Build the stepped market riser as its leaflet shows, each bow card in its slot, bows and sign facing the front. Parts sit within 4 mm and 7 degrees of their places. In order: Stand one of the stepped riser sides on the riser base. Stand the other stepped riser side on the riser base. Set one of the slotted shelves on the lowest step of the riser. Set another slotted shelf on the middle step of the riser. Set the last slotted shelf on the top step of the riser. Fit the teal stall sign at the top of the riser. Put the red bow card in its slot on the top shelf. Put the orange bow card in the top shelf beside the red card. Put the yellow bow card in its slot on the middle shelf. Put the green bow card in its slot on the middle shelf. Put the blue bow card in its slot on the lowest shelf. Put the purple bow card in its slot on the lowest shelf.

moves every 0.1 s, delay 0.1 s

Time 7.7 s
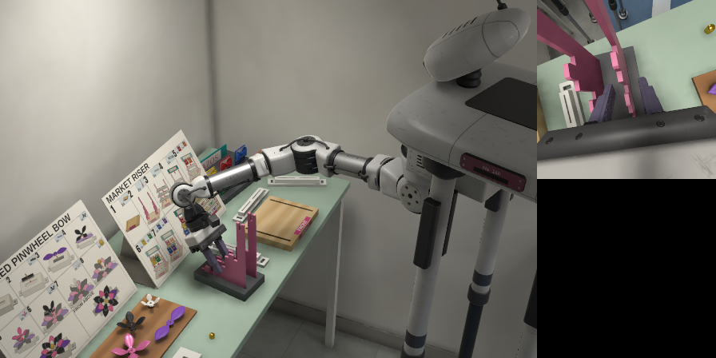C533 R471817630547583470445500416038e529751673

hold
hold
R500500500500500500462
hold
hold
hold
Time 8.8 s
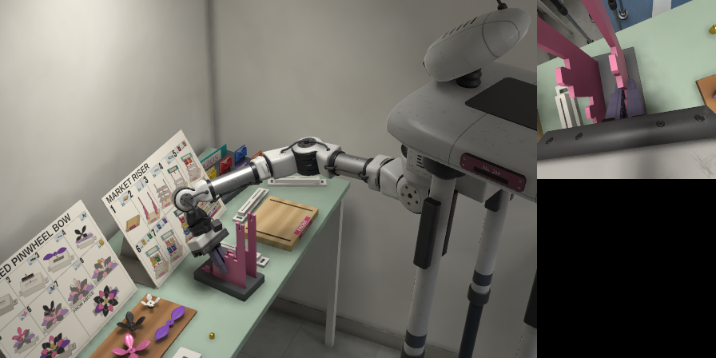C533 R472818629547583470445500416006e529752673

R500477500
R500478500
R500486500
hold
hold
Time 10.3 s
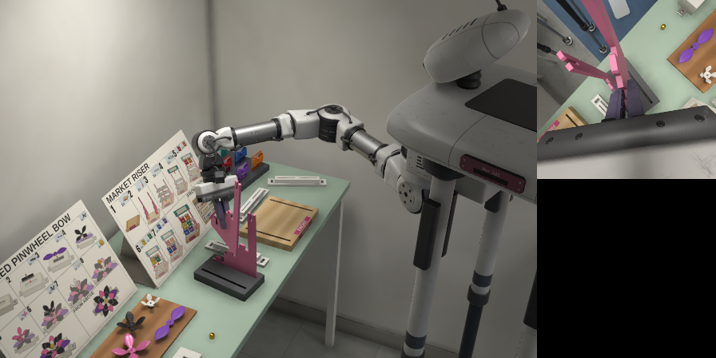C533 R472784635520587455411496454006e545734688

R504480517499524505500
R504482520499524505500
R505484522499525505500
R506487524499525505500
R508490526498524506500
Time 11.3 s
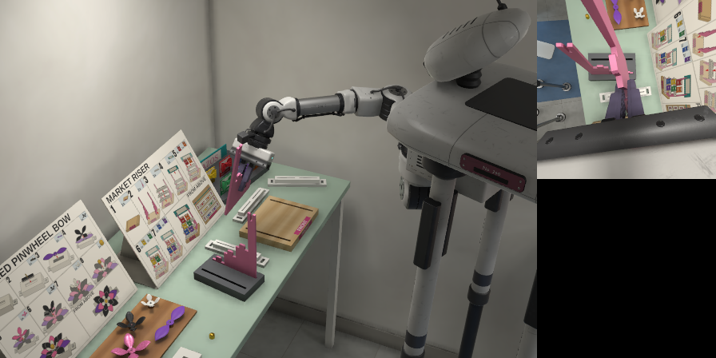C533 R479771661459582460413478544006e590727703

R513504531496524505500
R514506531495525505500
R514509532495525505500
R514510533495524504500e534493493
R515512533494524503500e529490492
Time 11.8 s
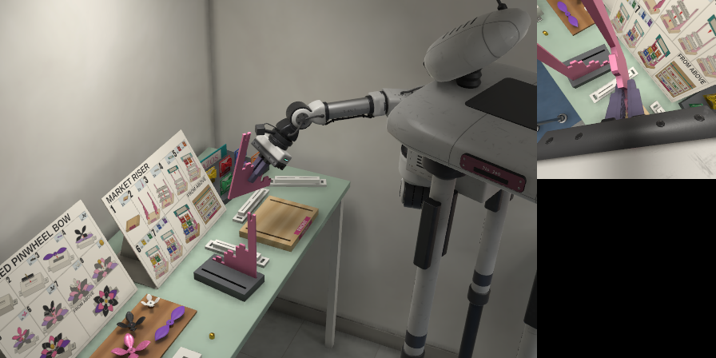C533 R486775679437574478444477580006e612726701

R517514533494524503500e526490491
R518515533494525502500e523493492
R518516534493525501500e518494493
R518518534493525501500
R519520534493525500500
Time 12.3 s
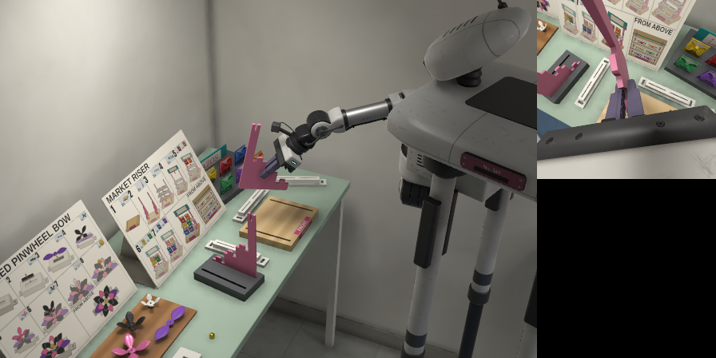C533 R496783697429570500487487598006e625722697

R520521534493525498500
R521524534493524497500
R522526534494524497500
R521530534496521497500
R520533532497517496500
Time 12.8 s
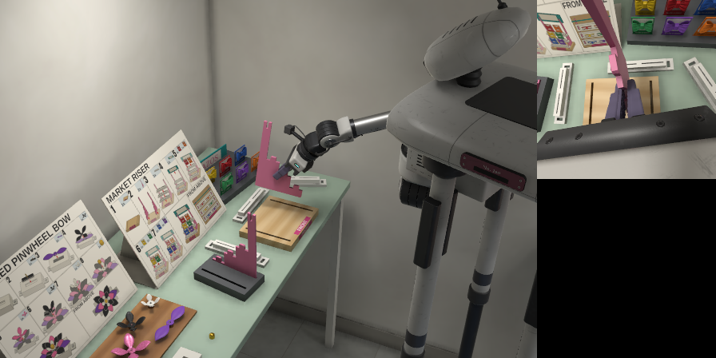C533 R507795715437574522531498595006e631727696

R515530523498511497500
R509524513499505499500
R504514506
hold
hold
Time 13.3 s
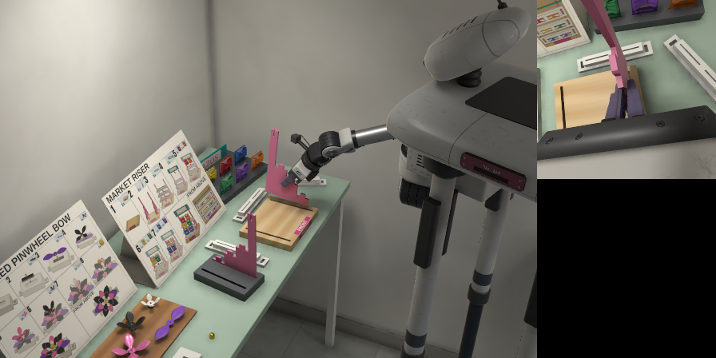C533 R512808724442577528544500590006e632737696

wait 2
R501504500
R502509500
R503510500
R502508499
R502506498e499502500
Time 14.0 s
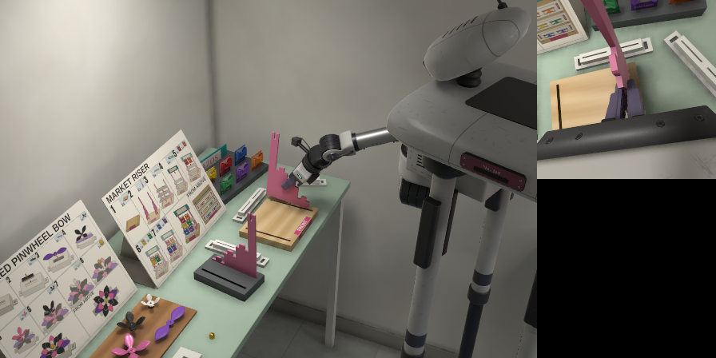C533 R513811724442577528543500590006e633739696

R501504498
R502504498
R504505498500500500500
R506504497
R507503496
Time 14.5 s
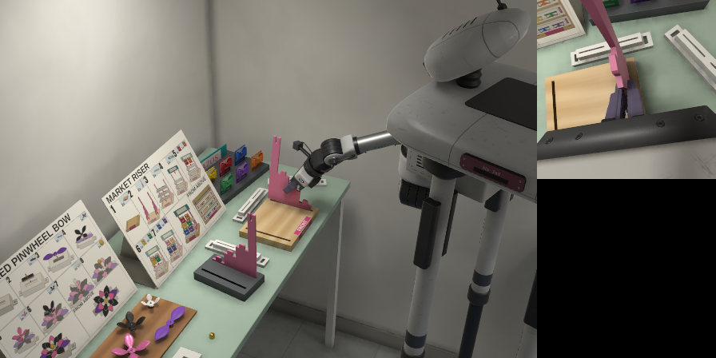C533 R514814723442577528543499590006e634741695

R504505498499500498500
R500507500497500495500
R498510501497500494500
R496514502497500494500
hold
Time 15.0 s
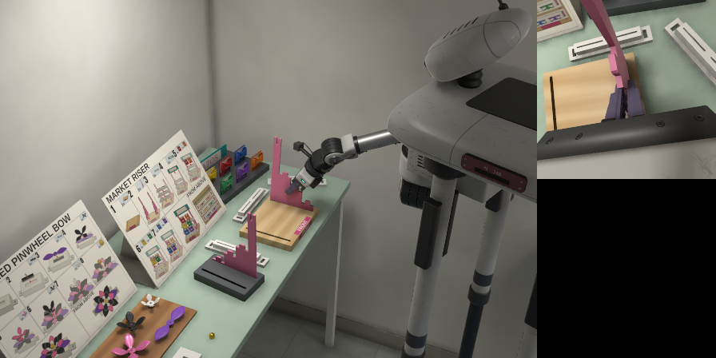C533 R516814723446579527543499590006e633738696

R498515501
hold
hold
R498504501
R498496501
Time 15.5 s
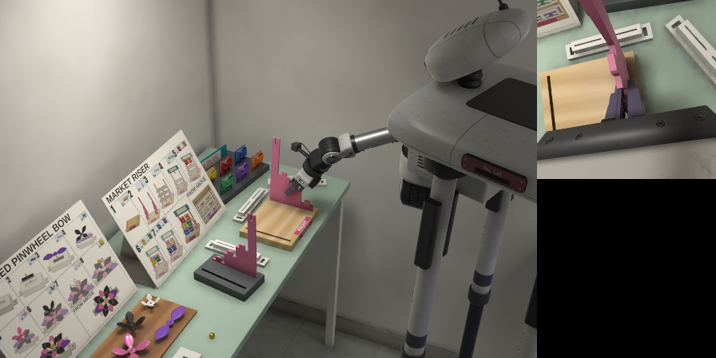C533 R515815723447581526543499590006e631738696

R497488501
R497483501501500501500
R496485502502500504500e505497498
R494491504503500507500e504503498
R495496503e505505500
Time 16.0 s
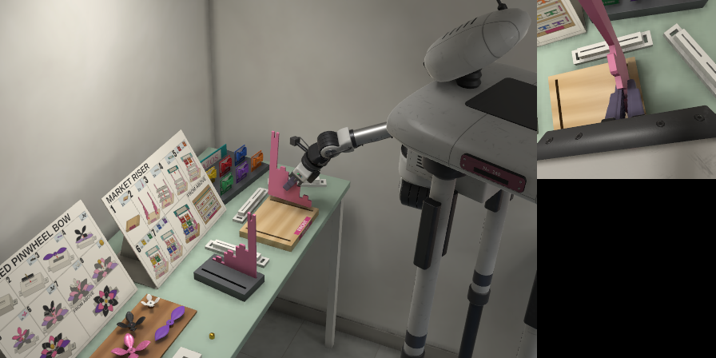C533 R514810723446580526543499590006e631735696

R498499501501500502500e503505499
Re500500500
R500499500
hold
hold
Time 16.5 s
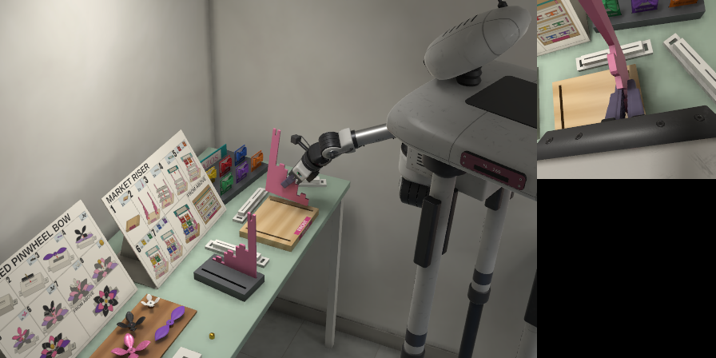C533 R513808724443577528543499590006e632735696

hold
R501506500499500498500
R502511501499500497500
R502512501
R502509499
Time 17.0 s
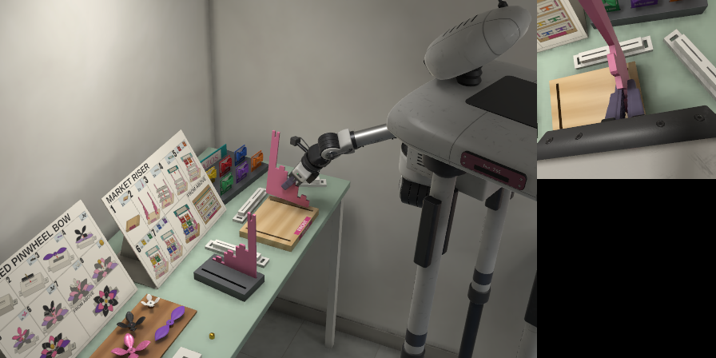C533 R513811724444579527543499590006e631736697

R502506498
R502505497
R502507497
R503506498
R504505499
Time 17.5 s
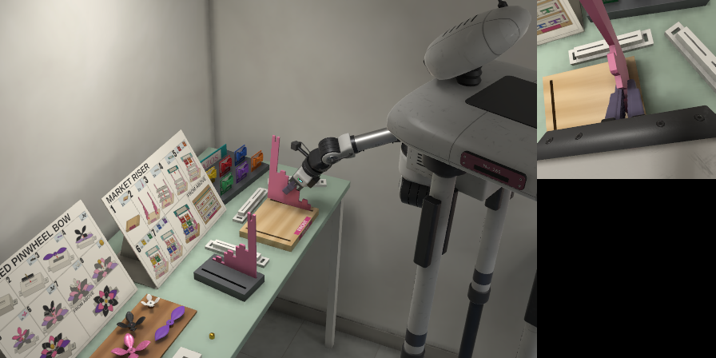C533 R514814724445579527543499590006e632738696

hold
hold
hold
R503500498
R506502497
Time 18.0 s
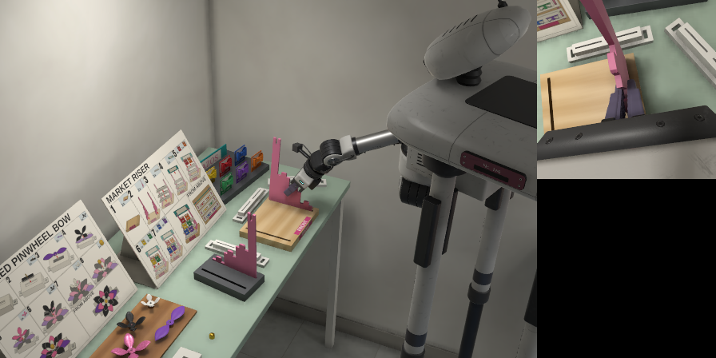C533 R515816723445579527543499590006e632739696

R505505498499501497500
R500507500497500495500
R497508501497500494500
R497508501498500495500
hold
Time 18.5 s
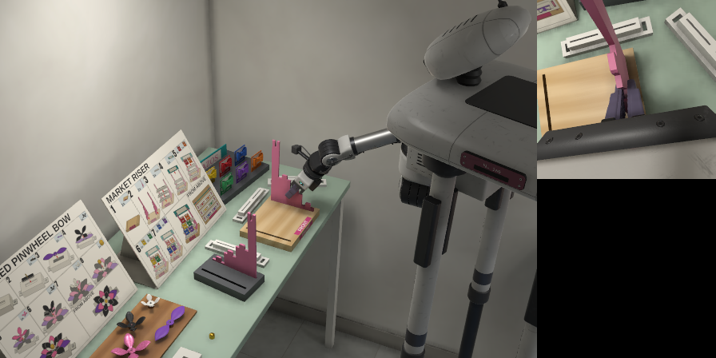C533 R516818723450583525544499590006e630738697

R499501500
hold
hold
R499502500499500500519
hold
hold
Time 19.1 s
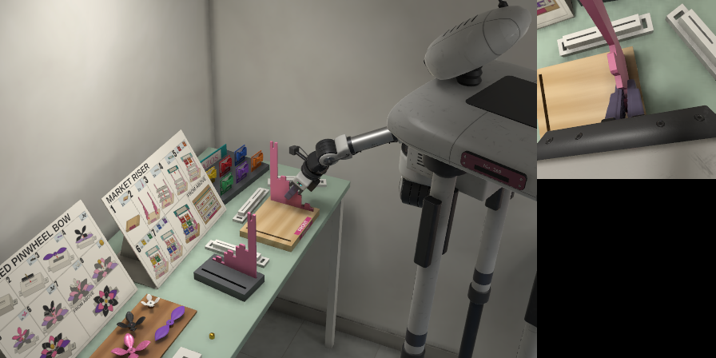C533 R516819723451584525544499590006e628737698

hold
hold
hold
R503494498
R508486496
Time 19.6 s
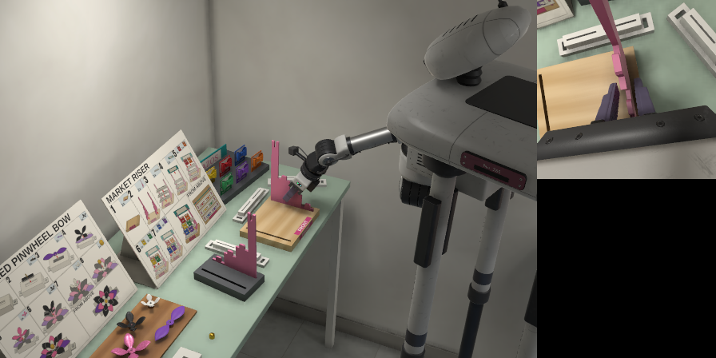C533 R515819723451584524544500590025e628738698

R513478494
R515474493500499500500
R516468489500497500513e518470488
R516460485500493500500
R514455481500486500500
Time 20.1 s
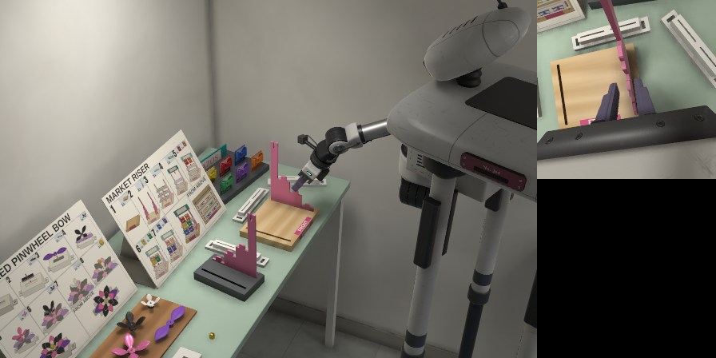C533 R523805718450584523541499591025e636728694

R510454478500479500500
R506457477499475500500
R503461477499474500500
R500464476499473500500
R498465474499472501500
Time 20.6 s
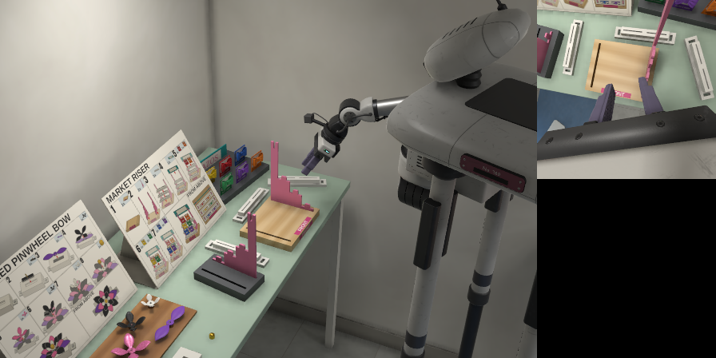C533 R527782707446584502502499600038e645716685

R496466472499472501500
R494468471499473501500
R491470469499473500500
R488473468500473500500
R485476468500473500500
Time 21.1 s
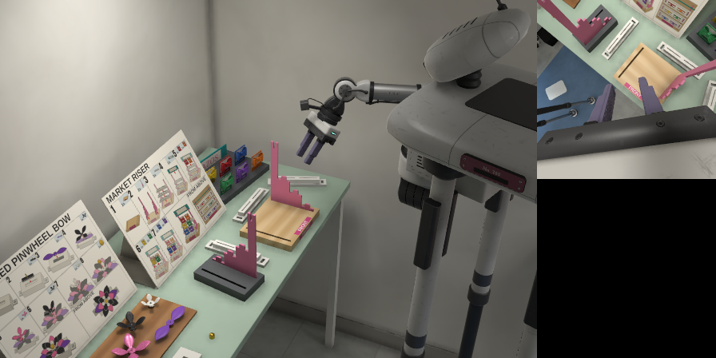C533 R524765691452584475453499588038e643721688

R483480467499473500500
R481485467499474500500
R479490467499474500500
R476495467499474500500
R474500469499474500500
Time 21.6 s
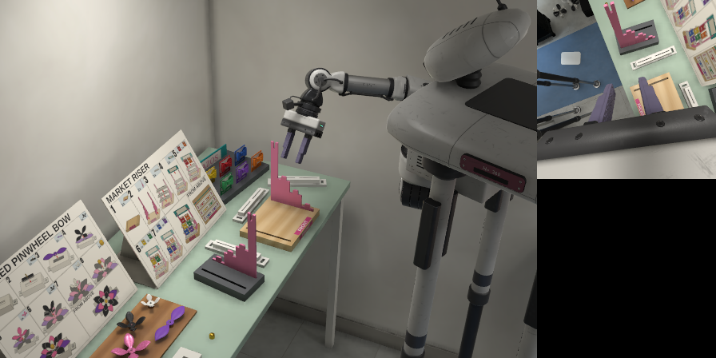C533 R514756673470583454417500555038e624722697

R474505472499474500500
R473510474500474500500e445506508
R473514476500474500500e443506504
R474518478500474500500
R475521481500474500500
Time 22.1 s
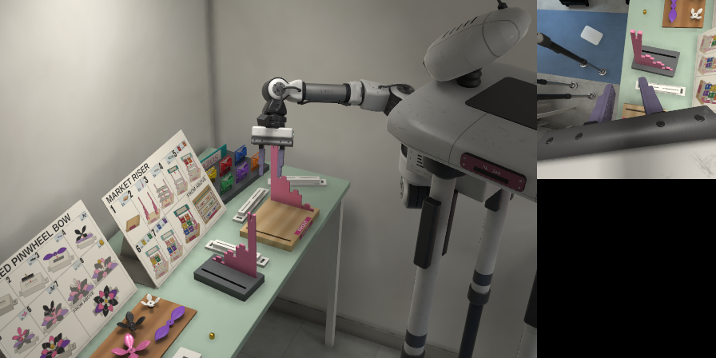C533 R500761658496583445400501508038e594725703

R475523483500474500500
R476526485500474500500
R477528487499474501500
R478530489500474501500
R478531491500474500500
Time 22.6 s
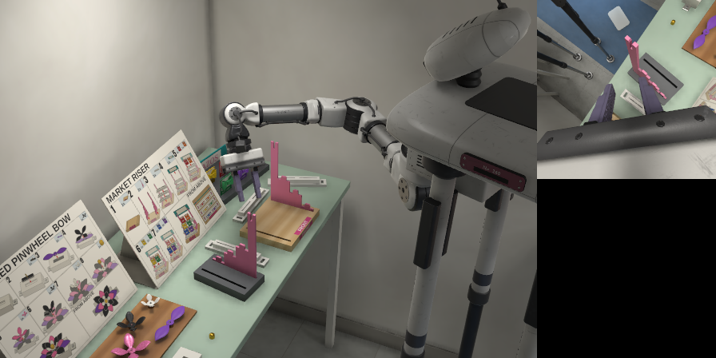C533 R487775650523583448408500460038e565734698

R479533492500474500500
R480535493500474500500
R481539493501476500500
R481544494501480500500e463492472
R485543494500486501500e471493477
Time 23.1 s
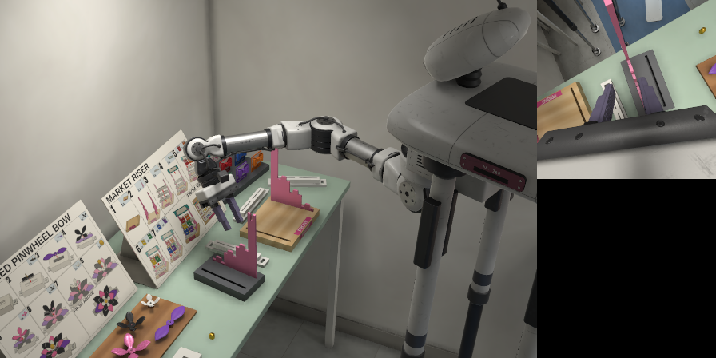C533 R476795645545582464437501422038e541742685

R492534496500493501500e484505486
R498523496500497501500e495512495
R499510499e499504499
hold
R500499500
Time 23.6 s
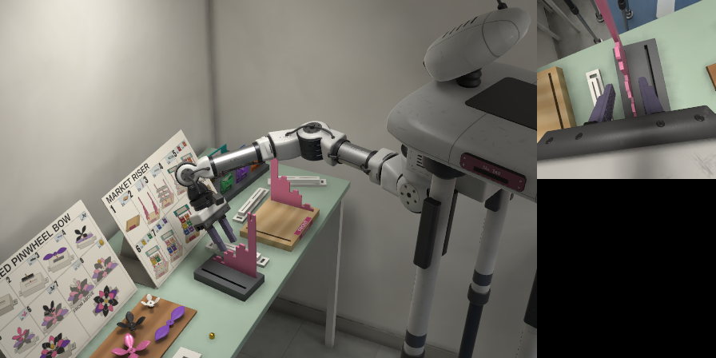C533 R473808644548583470446501416038e532743678

hold
R502504499
R507511497500501500500
R510516495
R510517493
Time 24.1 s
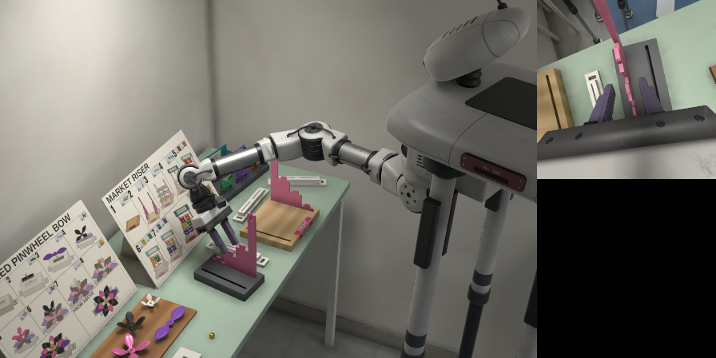C533 R475811643547583469445501417038e533743679

R509516494
R509516494
R507512495
R503506498
hold
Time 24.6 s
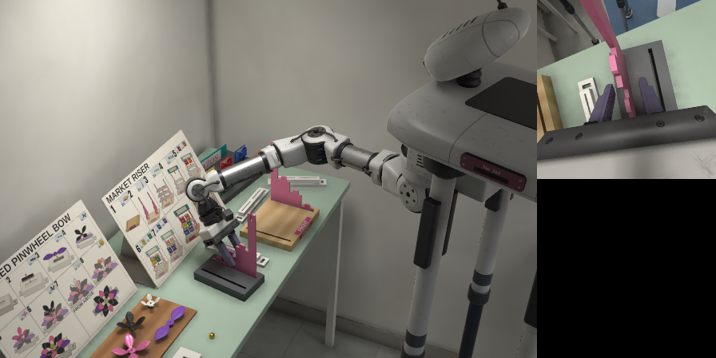C533 R479818640547583469445500417038e536748681

hold
R500499500500500500462
hold
hold
hold
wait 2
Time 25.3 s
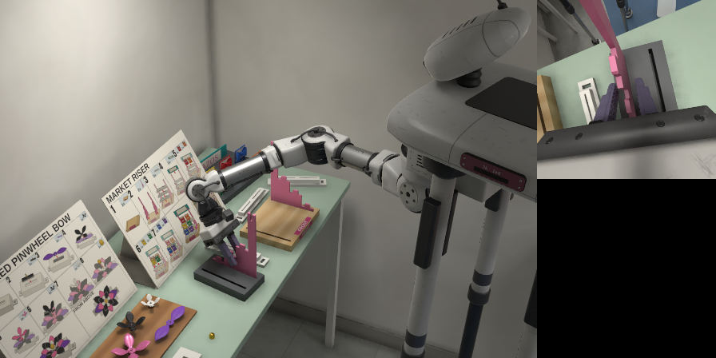C533 R479818640547583469445500417021e536748681

hold
hold
R500495500
R500485500
R500478500
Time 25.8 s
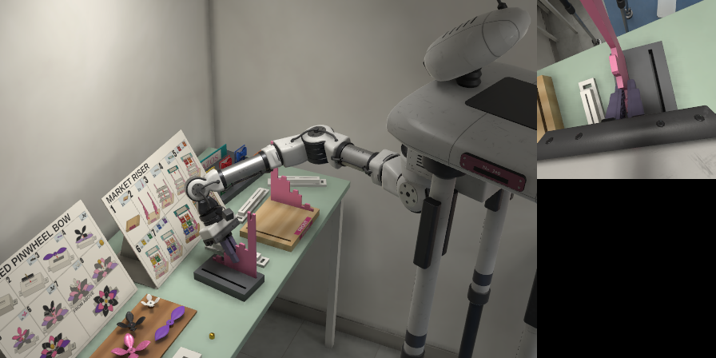C533 R479817640547583469445501417006e536747681

R500477500
R500483500
R500492500
R500498500500500499500
hold
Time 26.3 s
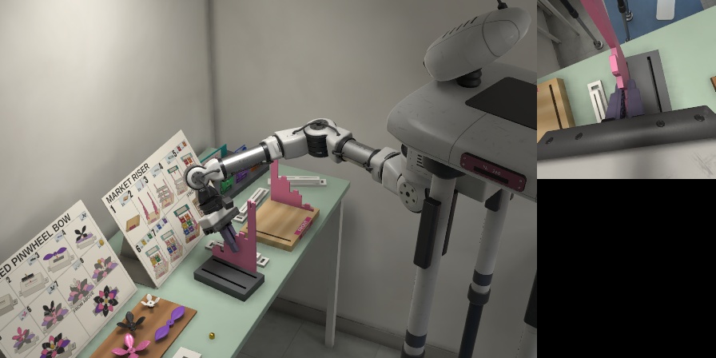C533 R479808640547583469445501417006e537743682

hold
R508494496500502500500
R518489491500505500500
R526489487500513500500
R530492485499521499500
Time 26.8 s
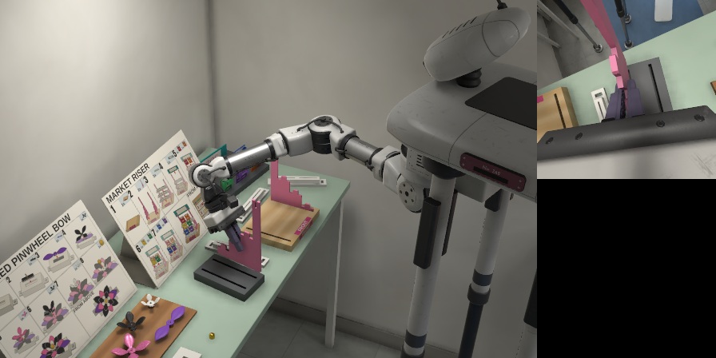C533 R484806637545583467440501420006e540741685

R528495486499525499500e542498525
R525498488499526499500e542497522
R523499490499527499500e544498520
R523499492498527499500e546498518
R523499494498526500500e547497515
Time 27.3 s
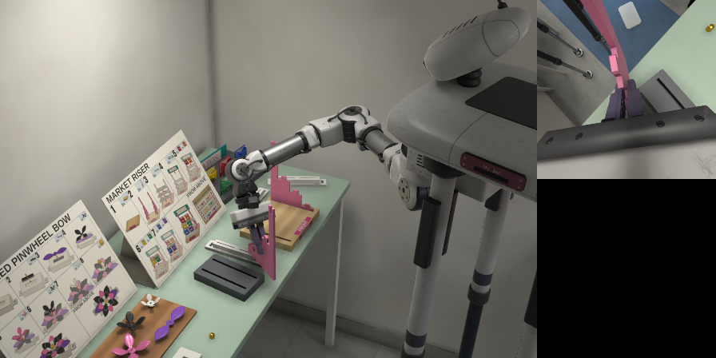C533 R498804631526582449410501456006e562740697

R523500496499526500500e547496512
R522500498499526500500
R522500500499526500500
R522500503499526500500
R522500507499526500500
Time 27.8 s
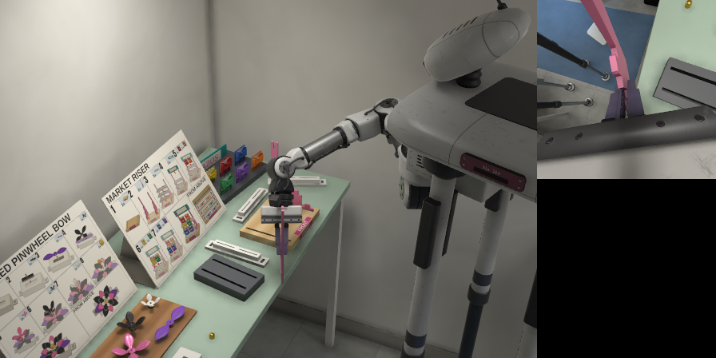C533 R510804629498581441400500504006e588737703

R520499512499526500500
R516499516499526500500
R512499521499526500500
R507499525499526501500
R502498528500525501500
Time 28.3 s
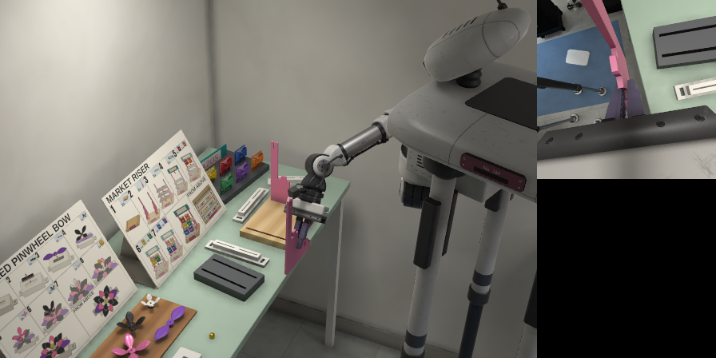C533 R519803638469580448414500551006e615730701

R498498529500525500500
R494498529500526500500
R491499529500527501500
R489499529500527501500
R488499528500526501500e497485497
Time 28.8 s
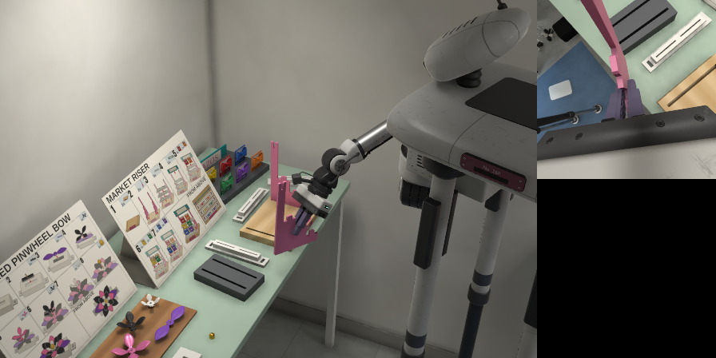C533 R516802654447579468448500586006e626718696

R487499527500526501500e503508501
R486499527500526501500
R485500528500527501500
R484500528500527501500
R483501527501527501500
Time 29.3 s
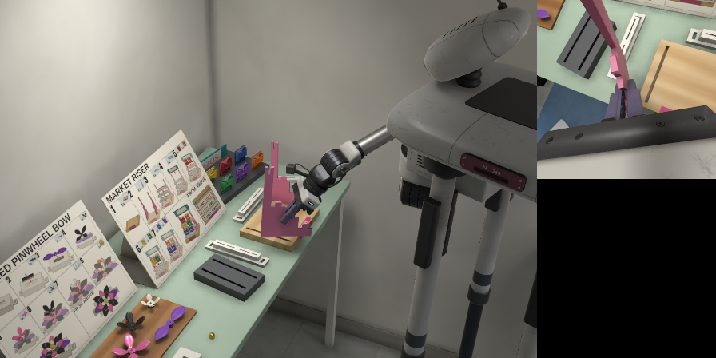C533 R509802668437578496494500600006e627724697

R483502526501527501500
R480505527501527501500e474535508
R477508528501525500500e468529509
R478513523500517500500e470523506
R482515516500509500500
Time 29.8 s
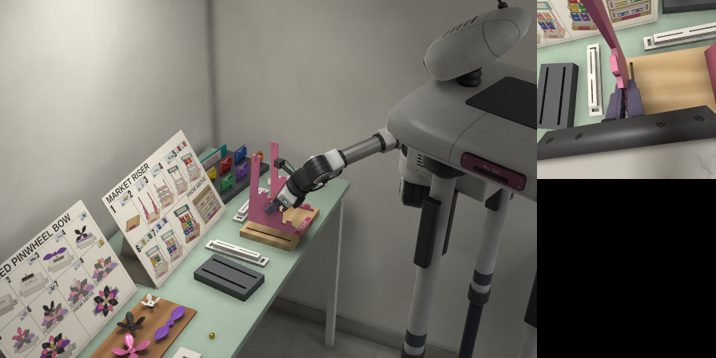C533 R498805682441577526540500592006e617744701

R490509508501504500500
R497504502
hold
hold
R500504500499500500500
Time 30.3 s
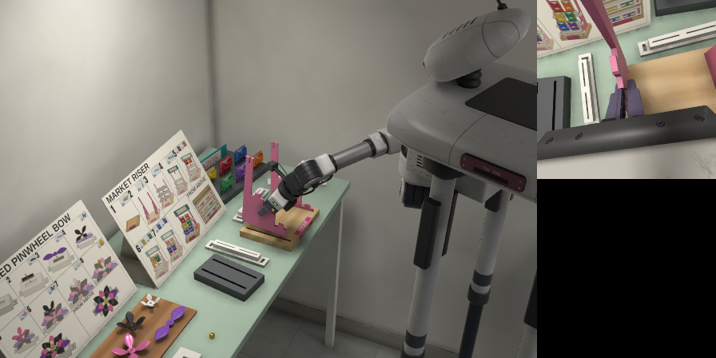C533 R494808686443577529545499589006e611749702

R500507500
R500508500499500501500
R501508500
R502506499
R502505498
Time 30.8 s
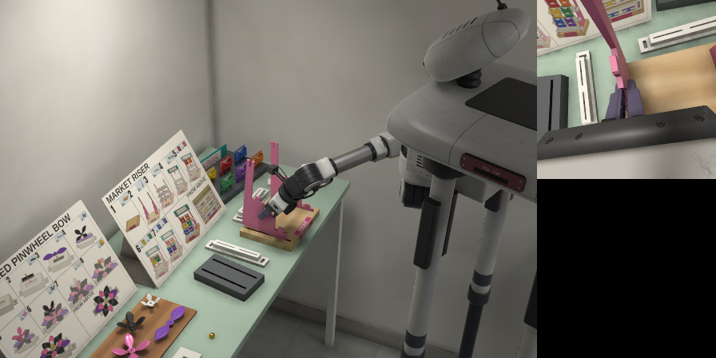C533 R495812686442577528545501590006e612751701

R503505498
R504505498
R506504497
R508503497
R504504498499500497500
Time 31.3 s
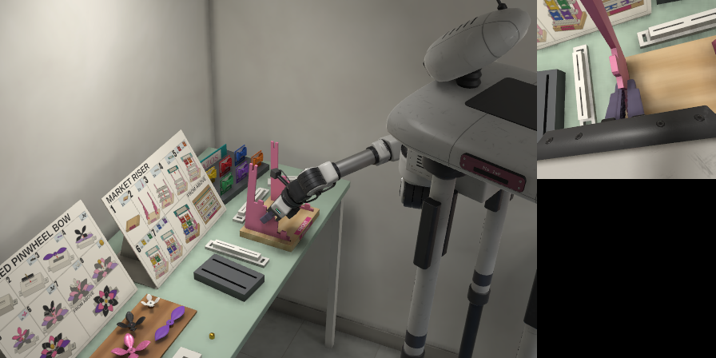C533 R497815684442576528544501590006e613753701

R499506500498500495500
R497509501497500494500
R497508501497500496500e489495502
R498504501499500498500
hold
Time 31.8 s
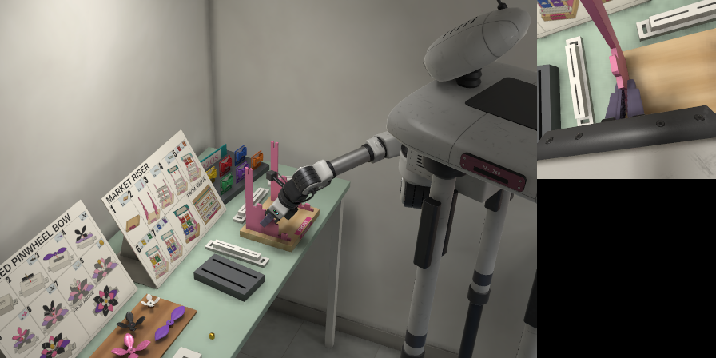C533 R496818684448582525544501590006e610751702

hold
R500502501500500500519
hold
hold
R499501500
hold
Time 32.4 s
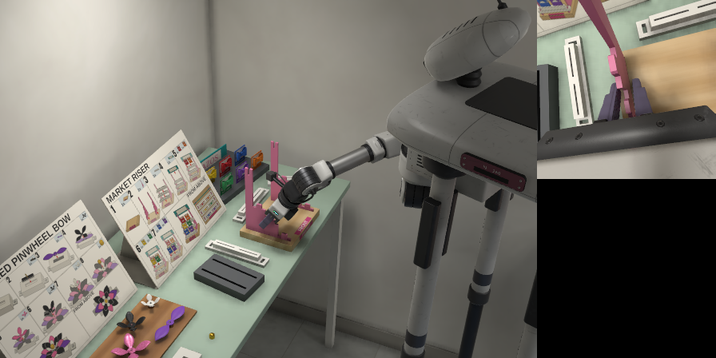C533 R496818685448582525544500590025e610751702

hold
R503495499
R508488496
R512482494
R514478493
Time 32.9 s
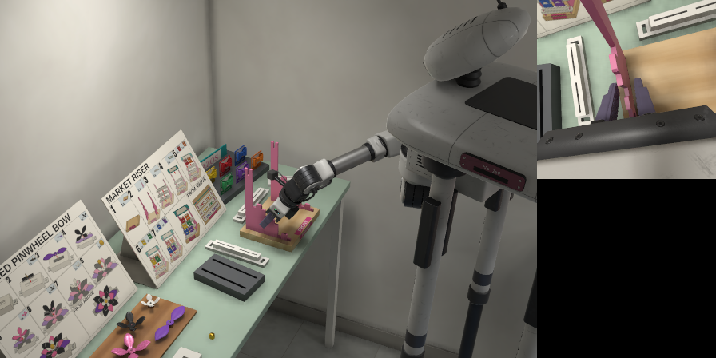C533 R498816684448582525544500590025e611750702

R512475491500500500519
R510473487e505482500
R504475481500500501500e497486501
R496481478501500502500
R486491475501500502500
